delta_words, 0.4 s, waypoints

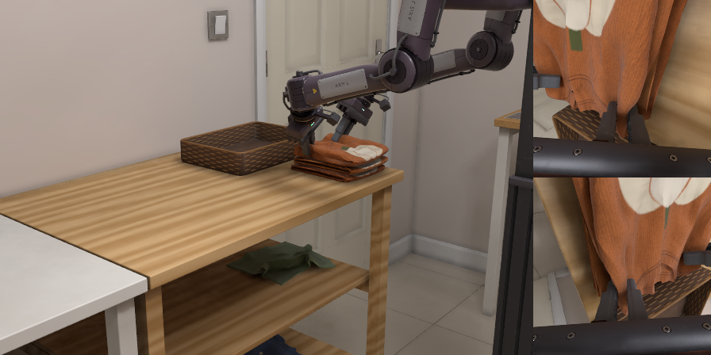R 201 453 1891, -51 84 -19, -57 -50 -65, 11. L 111 454 1788, 13 84 53, -57 50 -65, 13. Base. Camera 1341, 0 29 96, 100 1 0

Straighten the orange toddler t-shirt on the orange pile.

R right 2 away 2 tipaway 0 open 12 L left 1 near 2 tipaway 0 open 15 B500500500
